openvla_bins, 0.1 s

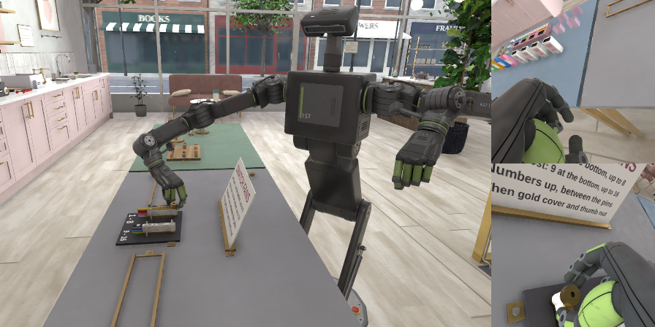R -247 137 1148, -2 95 32, 85 18 -49, 32, tips 15 23 124, 24 71 125, 6 70 125, -9 40 66, -21 39 60. L 365 60 766, -2 95 31, 74 -20 65, 8, tips 17 -30 107, 18 -64 108, 7 -43 74, -10 -40 66, -22 -39 60. Base. Camera 561, 2 -95 -32

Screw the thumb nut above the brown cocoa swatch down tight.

128 128 127 128 128 128 12 128 130 128 128 126 128 128 126 128 128 128 128 128 128 128 128 128 128 128 128 128 22 128 128 128 128 128 128 128 128 128 128 128 128 128 128 128 128 128 128
